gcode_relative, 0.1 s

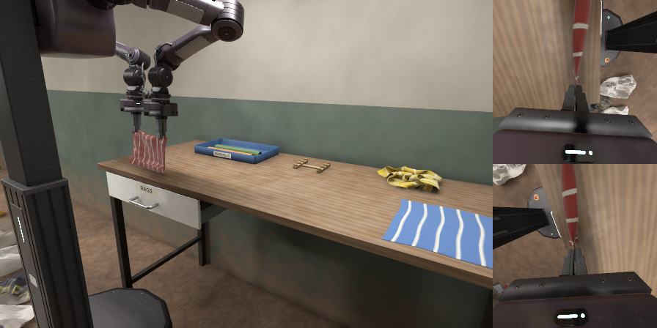R 266 -117 1000, -7 1 -100, 98 -21 -7, 2. L 310 88 999, -7 1 -100, -98 20 7, 2. Base. Camera -428 -956 1202, 80 53 -28, 56 -83 0

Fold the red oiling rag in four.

T1 G91 G1 X-7.5 Y-2.8 Z5.6 A-0.2 B-0.8 C-0.7 S0.0
T2 G91 G1 X-4.7 Y-3.2 Z5.7 A-0.1 B-0.9 C-0.9 S0.0
